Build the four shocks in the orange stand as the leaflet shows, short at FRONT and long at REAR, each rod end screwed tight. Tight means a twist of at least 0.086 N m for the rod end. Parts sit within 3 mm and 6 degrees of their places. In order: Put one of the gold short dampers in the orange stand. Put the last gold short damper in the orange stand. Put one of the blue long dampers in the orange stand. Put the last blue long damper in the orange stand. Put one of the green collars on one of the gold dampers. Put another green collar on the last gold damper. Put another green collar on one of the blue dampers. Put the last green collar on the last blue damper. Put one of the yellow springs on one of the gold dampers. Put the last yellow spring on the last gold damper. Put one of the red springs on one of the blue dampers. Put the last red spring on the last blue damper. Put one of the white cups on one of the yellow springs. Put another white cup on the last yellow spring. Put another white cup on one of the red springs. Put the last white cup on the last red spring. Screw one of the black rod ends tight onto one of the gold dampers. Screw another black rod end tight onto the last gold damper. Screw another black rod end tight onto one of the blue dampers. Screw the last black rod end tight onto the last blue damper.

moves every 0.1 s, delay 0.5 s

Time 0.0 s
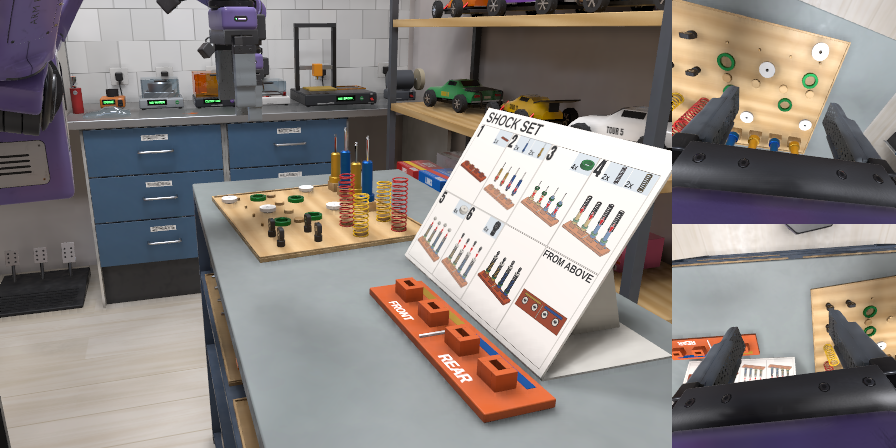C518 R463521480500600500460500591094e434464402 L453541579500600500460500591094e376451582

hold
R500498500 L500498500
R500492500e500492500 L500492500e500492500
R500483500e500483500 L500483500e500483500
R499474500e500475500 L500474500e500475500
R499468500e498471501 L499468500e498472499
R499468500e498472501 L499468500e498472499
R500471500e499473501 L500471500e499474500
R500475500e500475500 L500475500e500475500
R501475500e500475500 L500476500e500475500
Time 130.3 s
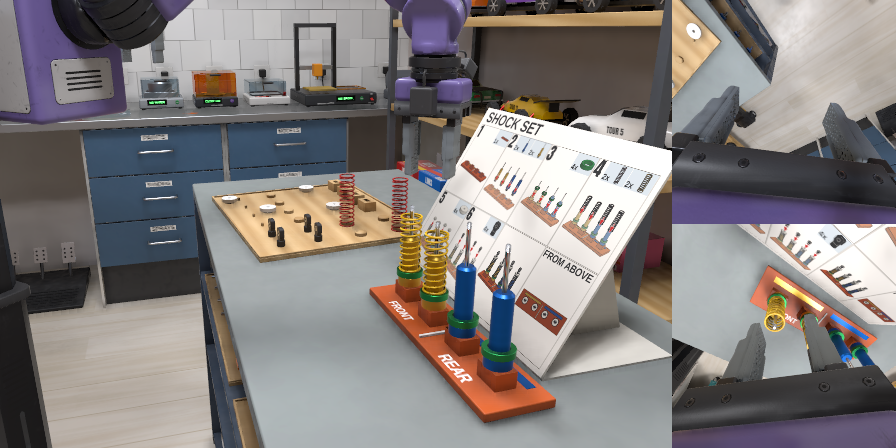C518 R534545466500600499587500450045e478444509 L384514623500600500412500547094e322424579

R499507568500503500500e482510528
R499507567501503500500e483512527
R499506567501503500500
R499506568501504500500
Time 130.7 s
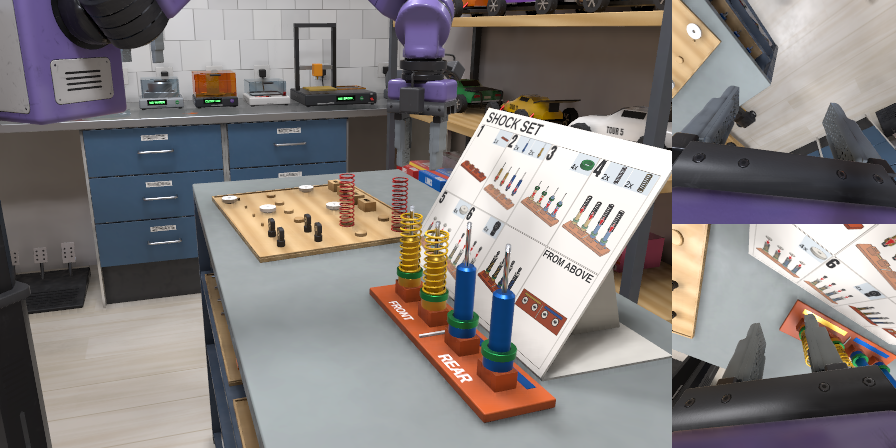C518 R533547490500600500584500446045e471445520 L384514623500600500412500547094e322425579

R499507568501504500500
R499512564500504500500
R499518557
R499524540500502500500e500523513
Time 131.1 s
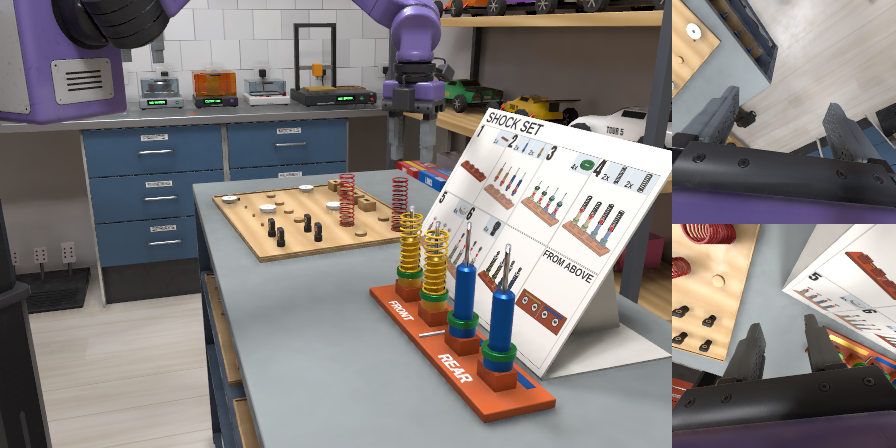C518 R533550513500600500582499443045e465448530 L384514623500600500412500547094e322425579

R499526523501501500500e503521509
R500519508
hold
hold
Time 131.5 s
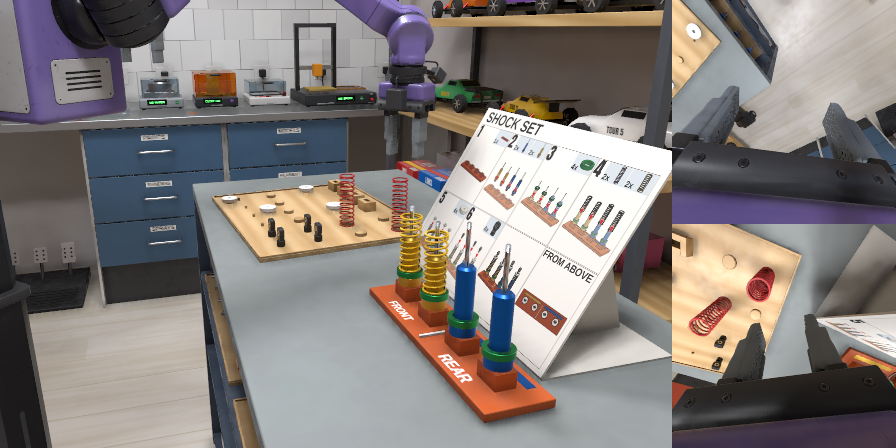C518 R533553536500600499580499439045e461454536 L384514623500600500412500547094e322425579

hold
hold
R500507500
R500516500
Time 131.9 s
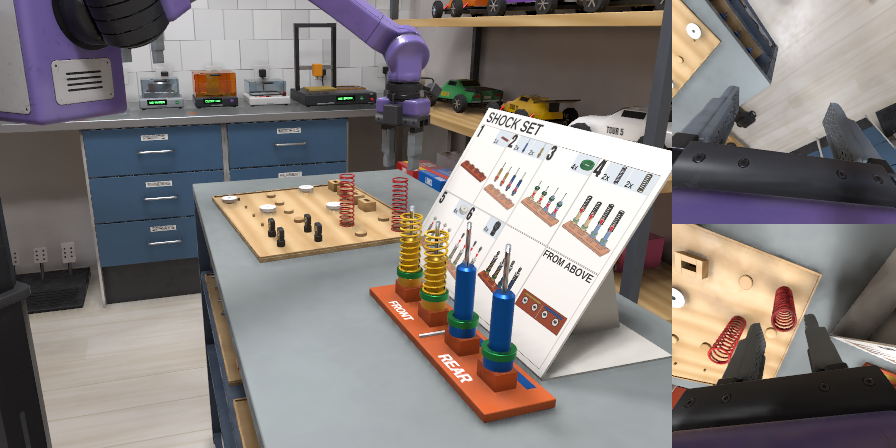C518 R533560542500600500579500439045e462460538 L384514623500600500412500547094e322425579

R499526500
R499531500
R500527500
R500520499
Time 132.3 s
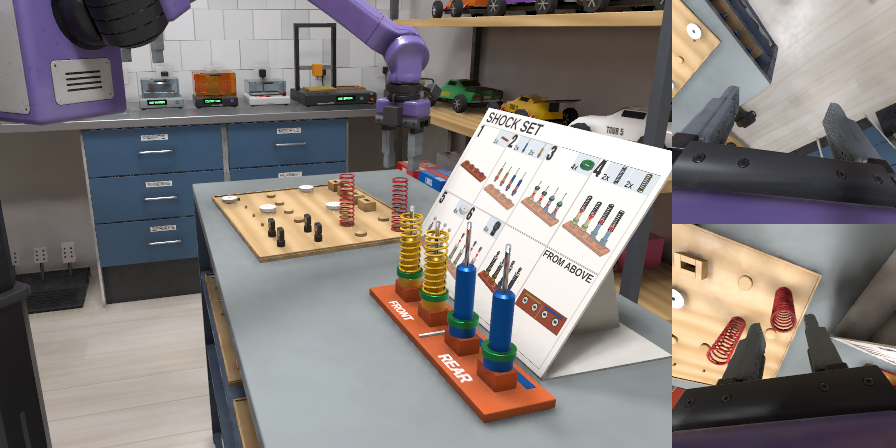C518 R533561542500600500579500439045e462460538 L384514623500600500412500547094e322425579

R500510500
hold
hold
hold
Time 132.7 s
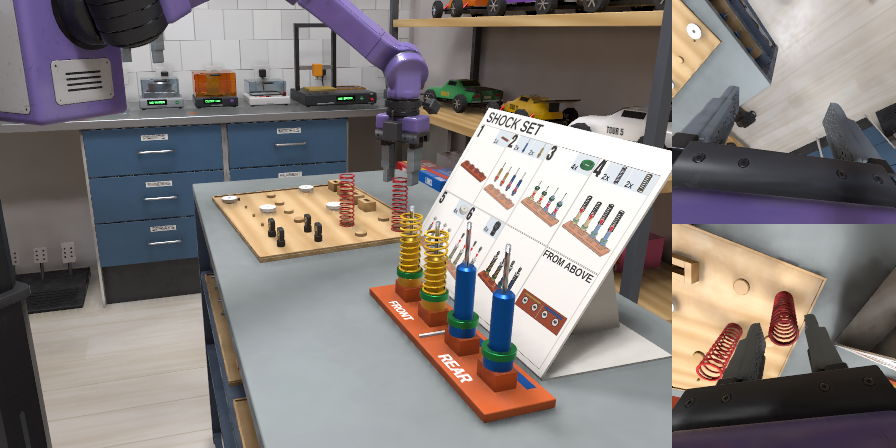C518 R532570542500600500579500439045e465465539 L384514623500600500412500547094e322425579

R500500500500500500460
R500500500500500500460
R500500500500500500468
hold
hold
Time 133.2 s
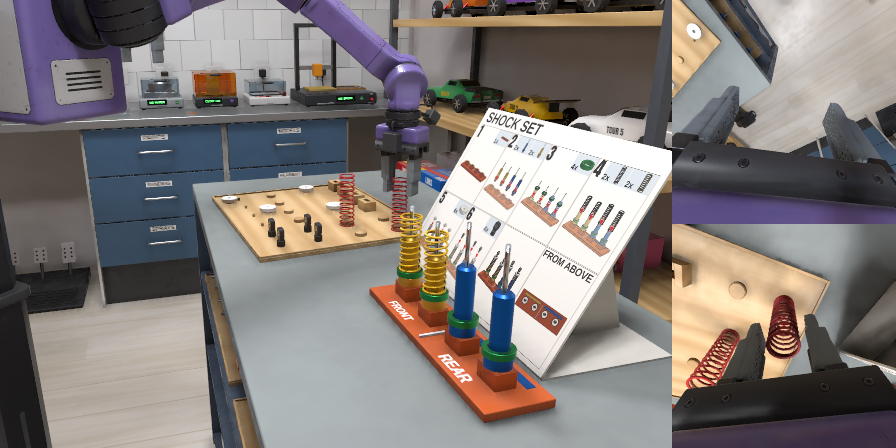C518 R532573542500600500579500439045e466467539 L384514623500600500412500547094e322425579

hold
R500492500
R500482499
R500468497e491481499
R500459491e490476497
R500457476e492472493
R502460460
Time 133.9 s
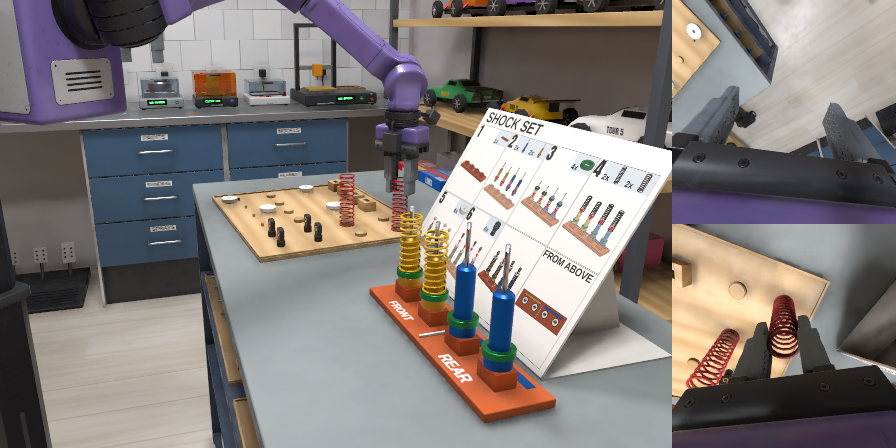C518 R532573542500600500579500439032e466466539 L384514623500600500412500547094e322425579

R503467446500501501500
R504473438500502501500
R504477436
R504478435e509483479
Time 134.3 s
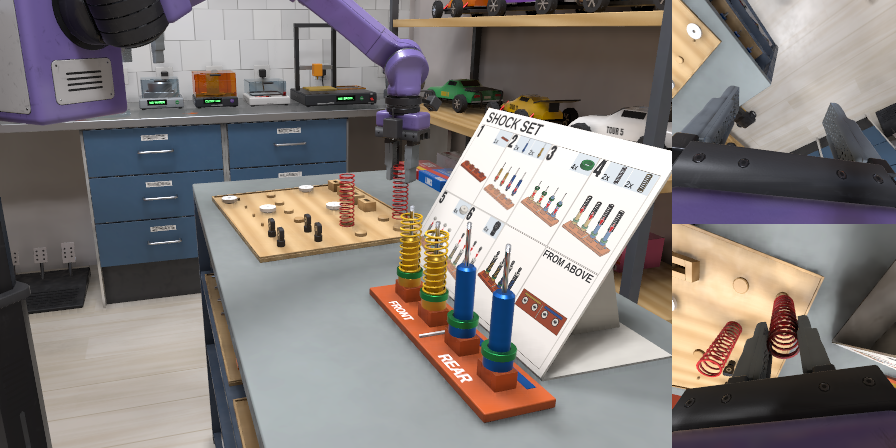C518 R533562540500600500579500439032e462459538 L384514623500600500412500547094e322425579

R504478436499501500500
R503477436
R503477436499501500500
R504477435500501500500
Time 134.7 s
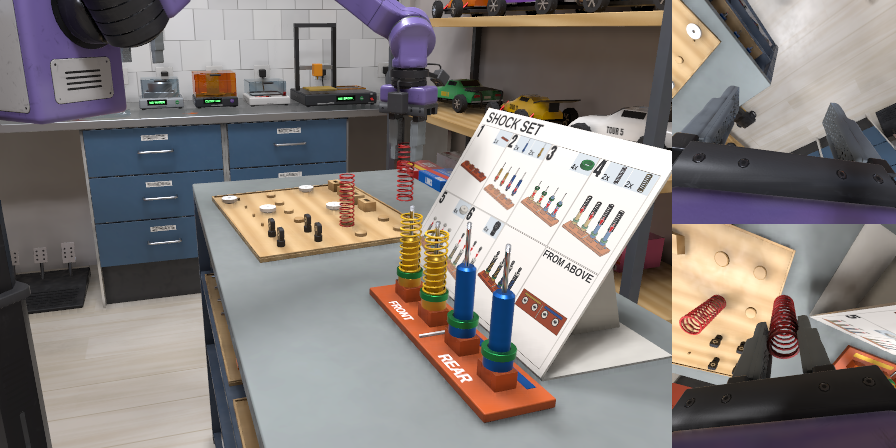C518 R534551522500600501578500438032e464449531 L384514623500600500412500547094e322425579

R504478435500502500500e513491473
R504478435
R504478436
R504477436499501500500
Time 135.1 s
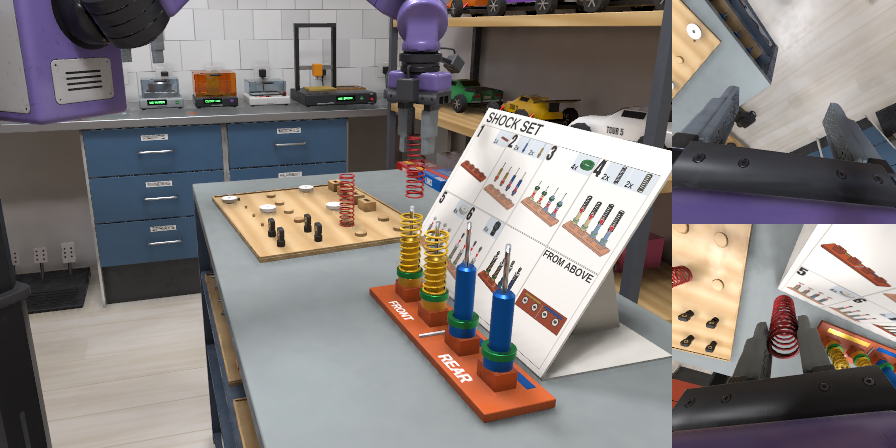C518 R535543500500600500578500437032e468444522 L384514623500600500412500547094e322425579

R504477436
R504477436
R503478436500501500500e513500465
R503478436
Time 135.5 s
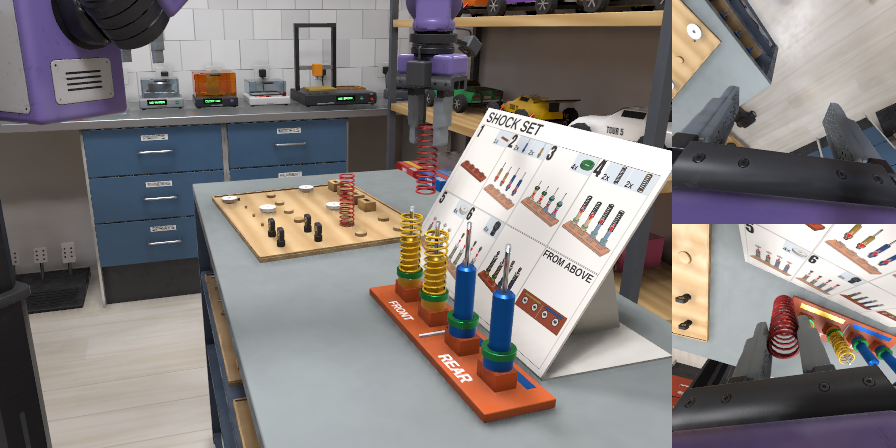C518 R537535477500600501577501436032e473440512 L384514623500600500412500547094e322425579

R504478436499502500500
R504479436
R504490439
R503502446
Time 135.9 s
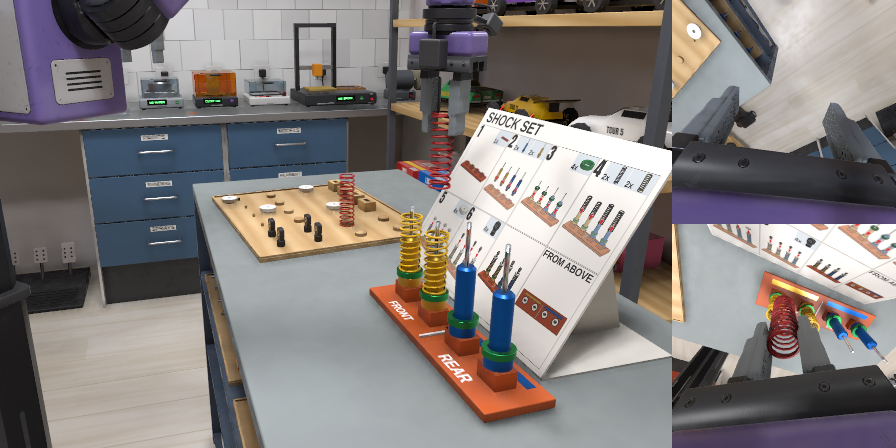C518 R538527455500600500576500435032e477439499 L384514623500600500412500547094e322425579

R502516463
R501522481500501499500
R500518495
R500509501
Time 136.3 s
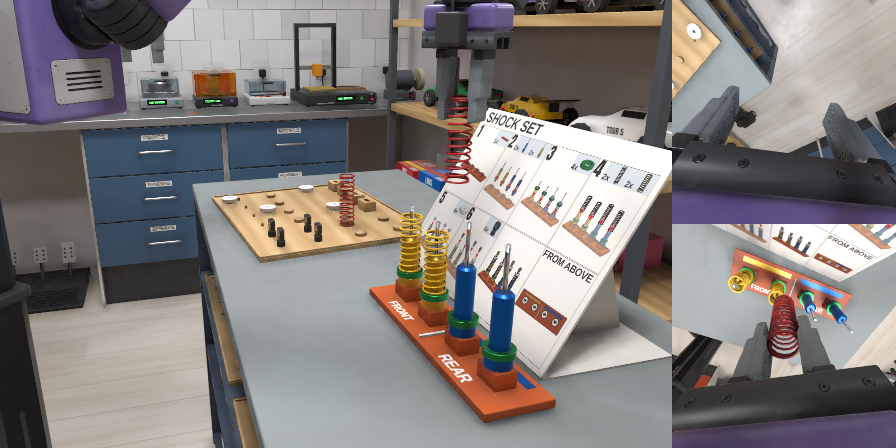C518 R540520433500600500575500434032e481441485 L384514623500600500412500547094e322425579

hold
hold
hold
R500509499
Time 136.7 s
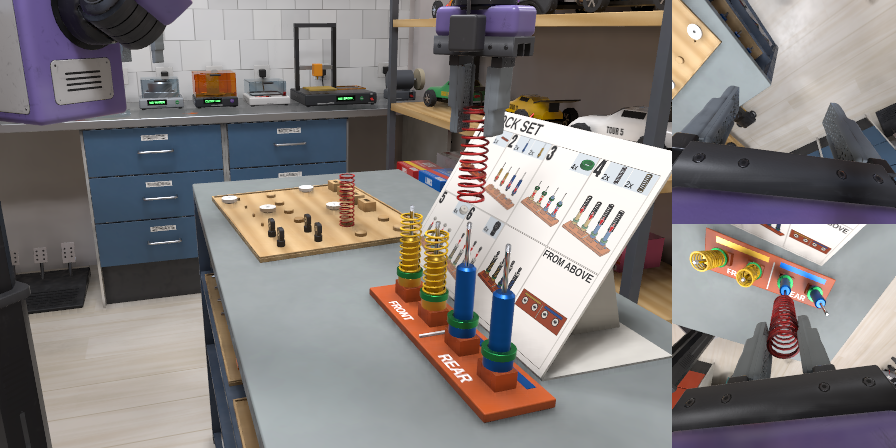C518 R540525420500600500574501433032e485445478 L384514623500600500412500547094e322425579

R499520499
R499534499
R499541499e511518498
R499540500
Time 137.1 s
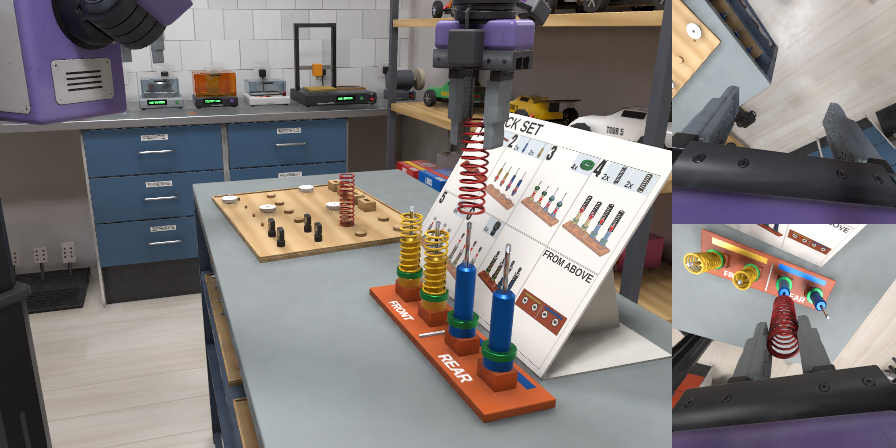C518 R540526421500600500574500433032e485445478 L384514623500600500412500547094e322425579

R500534500
R500531500
R499533500
R499536500
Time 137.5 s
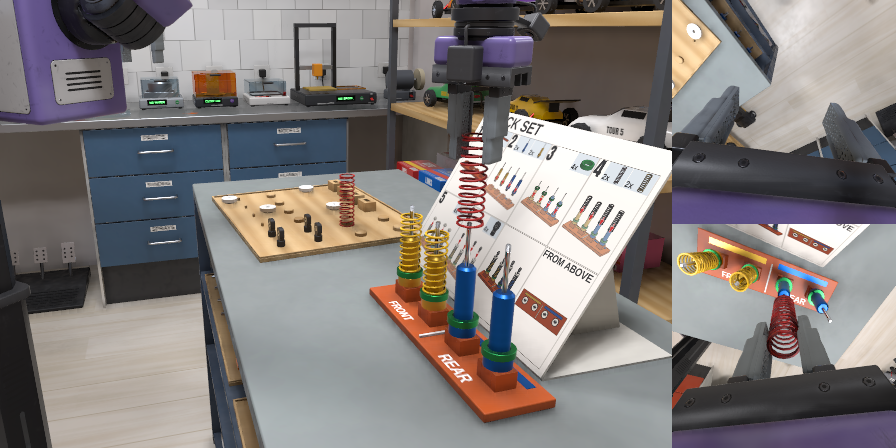C518 R540534420500600500574500433032e487449477 L384514623500600500412500547094e322425579

R500537500
R500530500
R500521500
R500510500
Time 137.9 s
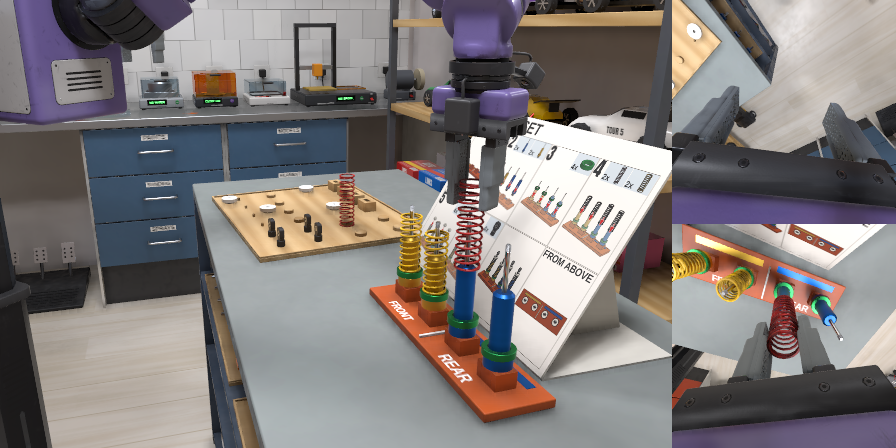C518 R540546420500600500574500433032e490454475 L384514623500600500412500547094e322425579

hold
hold
hold
hold
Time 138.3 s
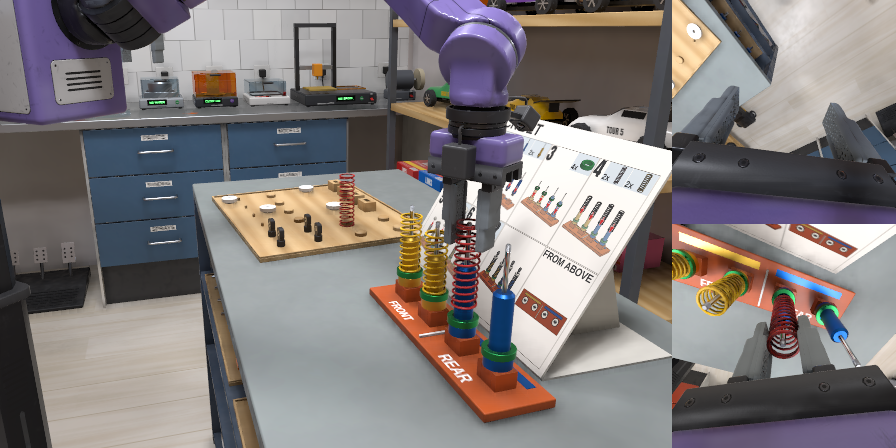C518 R540558420500600501574500433032e492459473 L384514623500600500412500547094e322425579

R500500500500500500515
R500500500500500500514
hold
hold
